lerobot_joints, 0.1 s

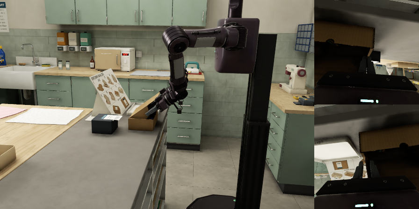R joints 84 15 -127 108 -53 -70 0, 485 -53 97, 80 0 -60, 2 100 3, 20. L joints 91 33 -144 118 -4 -69 -42, 483 141 96, 80 1 -61, -3 100 -3, 2. Torso joints 862. Base. Camera 253 1525 517, 13 -96 -26, -99 -13 2
{"right_j1.pos": 84.0, "right_j2.pos": 15.3, "right_j3.pos": -126.7, "right_j4.pos": 107.9, "right_j5.pos": -52.7, "right_j6.pos": -69.6, "right_j7.pos": -0.2, "right_grip.pos": 18, "left_j1.pos": 91.0, "left_j2.pos": 33.4, "left_j3.pos": -143.5, "left_j4.pos": 117.5, "left_j5.pos": -3.9, "left_j6.pos": -69.1, "left_j7.pos": -41.8, "left_grip.pos": 2, "t1.pos": 862.2, "forward.pos": 0.0, "left.pos": 0.0, "turn_left.pos": 0.0}

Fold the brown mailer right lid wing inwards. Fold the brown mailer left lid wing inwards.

{"right_j1.pos": 82.8, "right_j2.pos": 16.3, "right_j3.pos": -124.7, "right_j4.pos": 108.9, "right_j5.pos": -55.3, "right_j6.pos": -70.9, "right_j7.pos": 0.4, "right_grip.pos": 18, "left_j1.pos": 91.1, "left_j2.pos": 33.4, "left_j3.pos": -143.7, "left_j4.pos": 117.4, "left_j5.pos": -3.8, "left_j6.pos": -68.6, "left_j7.pos": -41.8, "left_grip.pos": 0, "t1.pos": 862.0, "forward.pos": 0.0, "left.pos": 0.0, "turn_left.pos": 0.0}
